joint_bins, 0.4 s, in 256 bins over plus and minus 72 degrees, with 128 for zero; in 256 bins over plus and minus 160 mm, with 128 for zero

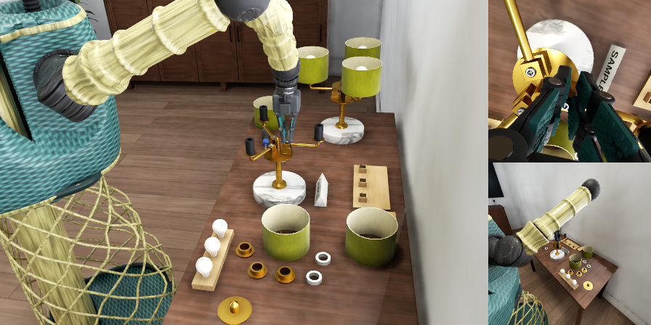R joints 129 41 29 115 -72 -51 1, 662 -270 222, -1 0 -100, 78 -62 0, 9. Torso joints 688. Base. Camera 0 -1370 937, 35 77 -53, 89 -46 -7

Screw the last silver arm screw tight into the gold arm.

129 126 125 127 131 130 144 0 128 128 128 128
